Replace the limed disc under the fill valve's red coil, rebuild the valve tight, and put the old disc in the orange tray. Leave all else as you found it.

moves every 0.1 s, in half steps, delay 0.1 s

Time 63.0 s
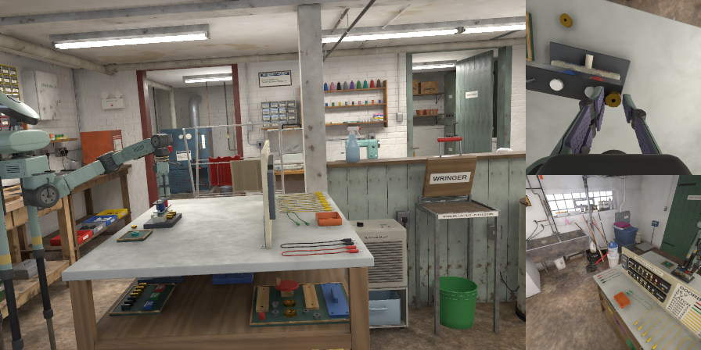C507 R376574739500600500493500600030e298537777

R500500500500618500500e498498500
R500502500500616500500e494492501
R498500500500620500500
R500500500500616500500e500500500
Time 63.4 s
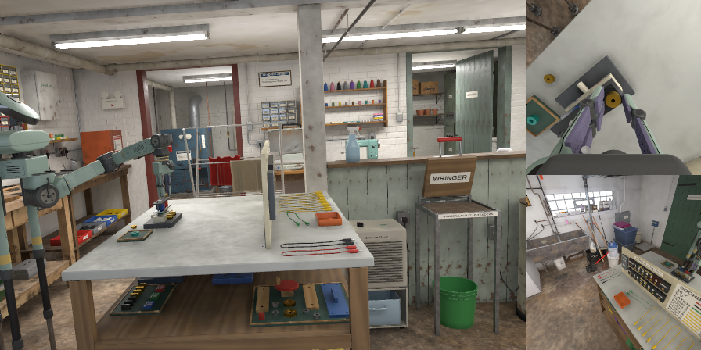C507 R376574739500600500571500570030e298537777

R502500500500618500500e498492498
R500500500500616500500
R500498500500620500500
R500500500500620500500e498494500
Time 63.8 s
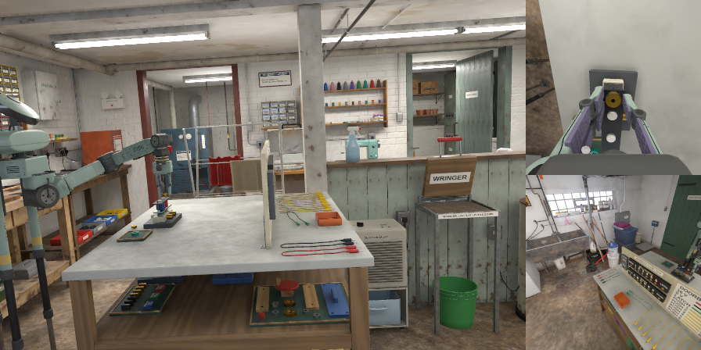C507 R376574740500600500599500490030e298538777

R500502500500618500500
R498500500500620500500
R500500500500620502500e498494498
R502500500500616502500
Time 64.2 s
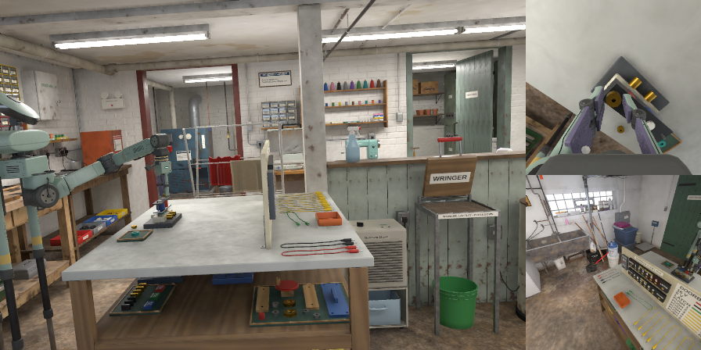C507 R376575739500600500555500417030e298539778

R500498500500618500500
R500500500500608500500
R500502500500570500500
R500500500500528500500
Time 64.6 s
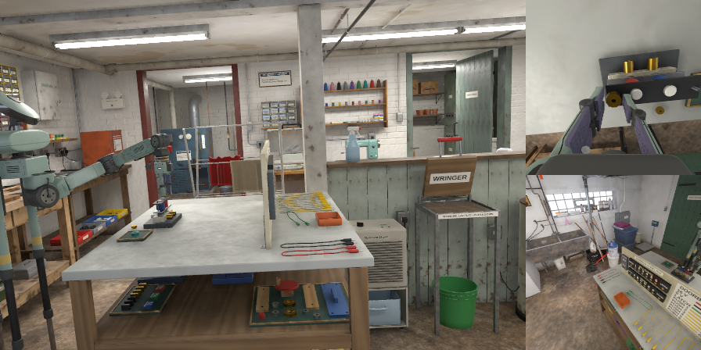C507 R376574740500600500478500402030e299540777

hold
hold
R500500500500496500489
R500500500500492500500
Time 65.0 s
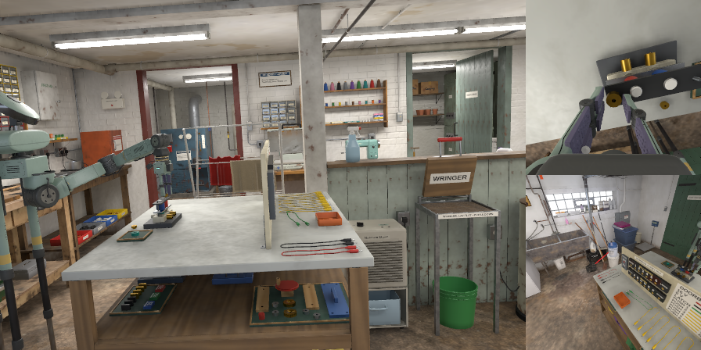C507 R376574740500600500473500404030e299540777

R500500500500486500500
R500500500500472500500
R500500502500440500500e494482499
R500500502500408500500
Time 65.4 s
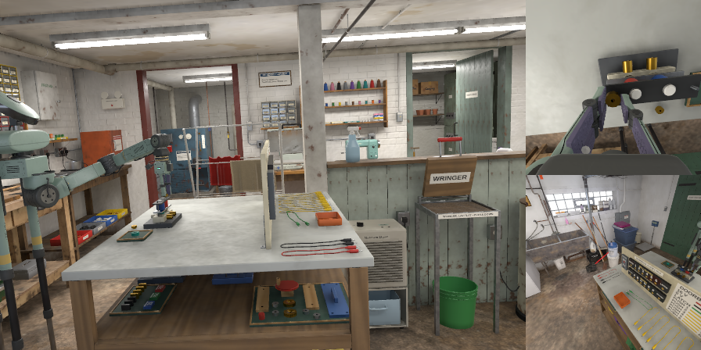C507 R376574739500600500490500401023e299540777

R500500502500394500495
R500500502500392500500
R500500502500390500500
R500500502500392500500
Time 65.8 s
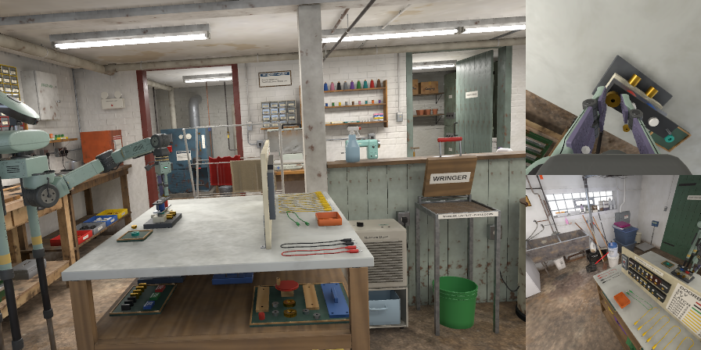C507 R376574739500600500562499422023e297535777

R500500502500392502500
R500500502500390502500
R500500500502390500500
R498500500502392500500
